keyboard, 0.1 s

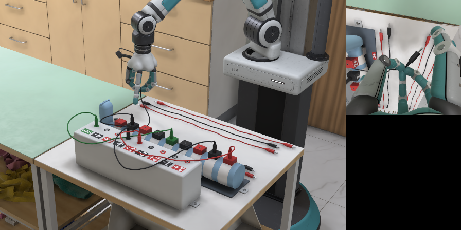R -101 886 1876, -3 100 -2, 99 4 14, 0, tips 0 -8 135, 91 -29 144, 5 5 135, -6 5 136, -98 -32 141. Base. Camera 1006, 1 46 89, 100 -1 0

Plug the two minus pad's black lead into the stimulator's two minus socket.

> a13 r24 s12 k1 e2 j1 ring 0 1 0 little -1 0 -1
